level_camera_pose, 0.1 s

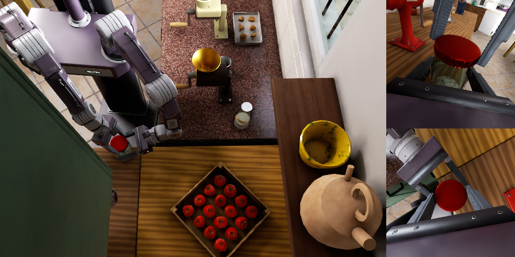R -308 1248 449, 25 97 -7, -26 0 -97, 73. L -321 1315 447, -91 35 -22, -24 0 97, 79. Camera 1403, 0 92 38, 100 0 0
R423812362525597493474500403073 L420829362409535478476500597079

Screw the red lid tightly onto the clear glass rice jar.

R423813363521597485441500419063 L420829362409535478476500597069
